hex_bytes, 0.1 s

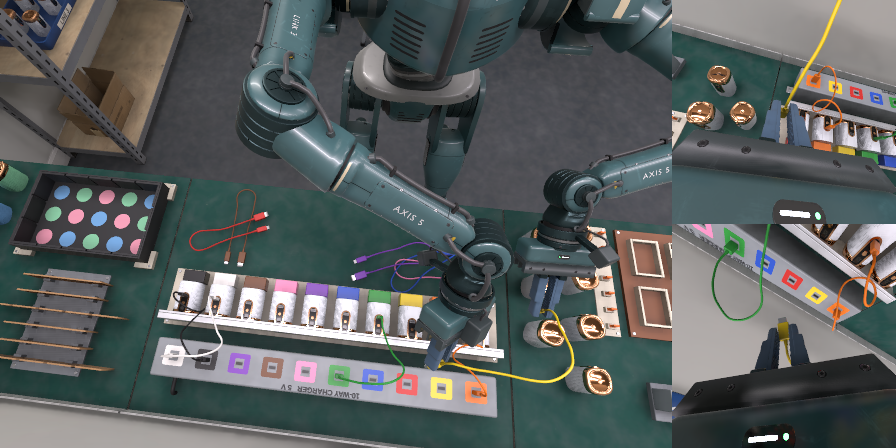R 153 600 -1, -13 78 -61, 79 45 42, 15. L 350 644 77, -7 61 -79, -100 0 8, 11. Base. Camera 825, -1 94 34, 100 1 0

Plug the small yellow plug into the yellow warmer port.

78F8848F97D681A9C9FFF83D77184C7E27FB825FFF800800800
